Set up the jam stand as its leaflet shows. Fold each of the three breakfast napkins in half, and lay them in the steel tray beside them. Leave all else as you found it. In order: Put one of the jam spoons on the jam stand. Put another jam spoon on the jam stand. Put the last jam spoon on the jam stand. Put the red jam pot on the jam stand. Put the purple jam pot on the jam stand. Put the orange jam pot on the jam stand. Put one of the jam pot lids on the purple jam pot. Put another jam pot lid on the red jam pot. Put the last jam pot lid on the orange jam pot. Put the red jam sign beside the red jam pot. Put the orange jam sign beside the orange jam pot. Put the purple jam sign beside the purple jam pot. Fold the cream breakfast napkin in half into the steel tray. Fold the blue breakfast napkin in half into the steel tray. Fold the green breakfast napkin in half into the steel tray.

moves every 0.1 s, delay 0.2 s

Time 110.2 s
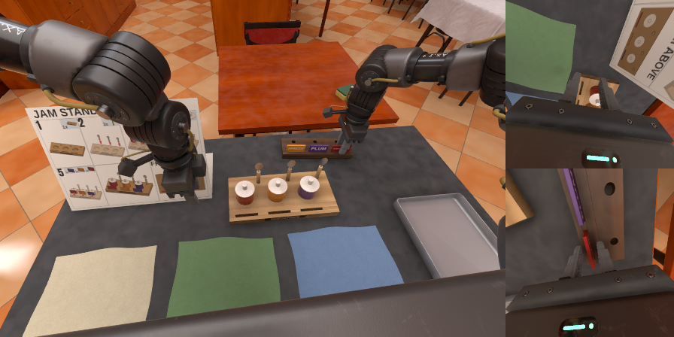C552 R574636382500600500499500600027e602538335 L458607315503600501489499599034e397514311 E493553

L451499494
L454498494499500501500e460499471
L458498494e468491470
L464498495e473494472
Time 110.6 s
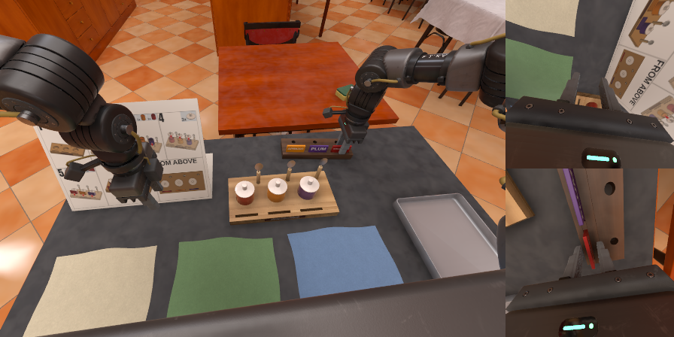C552 R574636382500600500499500600027e602538335 L439606313502600501489499599037e381515303 E493553

L467499496500500501503e475499475
L472500496e479504480
L477499497
L483499498
